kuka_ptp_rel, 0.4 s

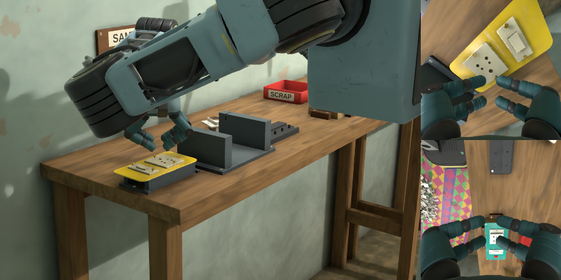R joints 104 91 -105 108 -90 89 -163, 397 -430 143, 0 0 -100, 100 0 0, 14, tips 19 -15 109, 19 15 109, -19 15 109, -19 -15 110. L joints 59 22 -70 94 -121 93 112, 474 53 44, 8 -7 -99, 67 74 0, 13, tips 19 15 109, 19 -14 109, -19 -14 109, -19 15 109. Torso joints 674. Base. Camera -311 898 434, 59 -75 -31, -79 -62 0

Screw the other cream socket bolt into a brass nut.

R: GRIP(13.4)
L: PTP_REL {A1 -3.14, A2 -2.77, A3 4.61, A4 -2.36, A5 -7.11, A6 6.31, A7 41.50}
L: GRIP(13.1)
